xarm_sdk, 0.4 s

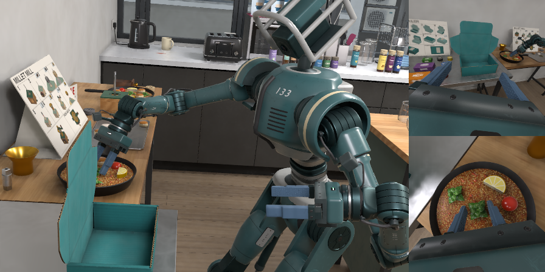R 597 -141 45, 51 28 -81, 48 -88 0, 46. L 342 448 222, 83 -53 -17, -56 -82 -15, 110. Base. Camera 764 1106 621, -35 -87 -34, -94 34 8
right.set_servo_cartesian([597.0, -140.6, 45.2, -179.8, -35.5, 28.4])
right.set_gripper_position(356)
left.set_servo_cartesian([342.5, 447.6, 222.1, -138.7, -77.1, -74.7])
left.set_gripper_position(850)
base.move(0.0, 0.0, 0.0)

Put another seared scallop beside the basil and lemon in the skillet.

right.set_servo_cartesian([596.0, -141.7, 60.3, -179.8, -35.5, 28.4])
right.set_gripper_position(355)
left.set_servo_cartesian([342.5, 447.6, 222.1, -138.8, -77.1, -74.6])
base.move(0.0, -0.1, 0.0)
